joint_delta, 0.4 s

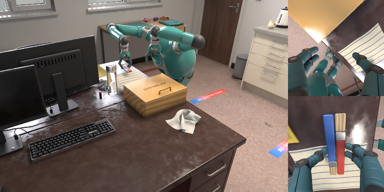R joints 122 58 -81 119 97 -84 -87, 430 -78 52, 0 0 -100, -100 10 0, 42, tips 0 -30 145, 12 29 146, -12 29 146. L joints 149 99 -91 129 -61 95 17, 376 267 193, 0 0 -100, 71 -70 0, 87, tips 0 52 146, 12 -53 147, -12 -53 147. Torso joints 325. Base. Camera 1302 1485 810, -49 -71 -51, -83 56 1

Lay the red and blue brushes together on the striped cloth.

R520425492458498505527485t500512497i500489497m500490498 L487490494525486469638484t500492500i500508500m500508500 B500500500
